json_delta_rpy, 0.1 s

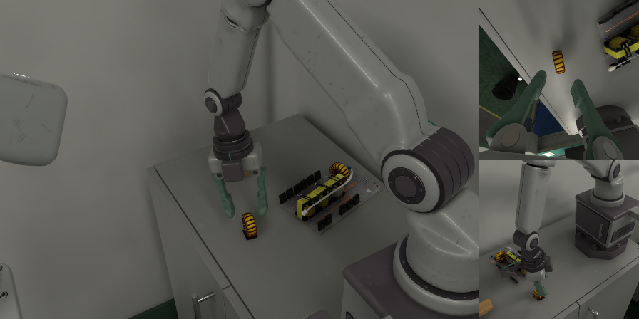R 359 89 86, -16 -5 -99, -56 -82 13, 44. Camera -257 387 721, 72 -34 -61, -47 -88 -6

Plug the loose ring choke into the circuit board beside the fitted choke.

{"arm": {"position": {"x": -0.6, "y": -0.3, "z": -0.7}, "rotation": {"roll": 1.7, "pitch": -0.8, "yaw": 6.2}}}
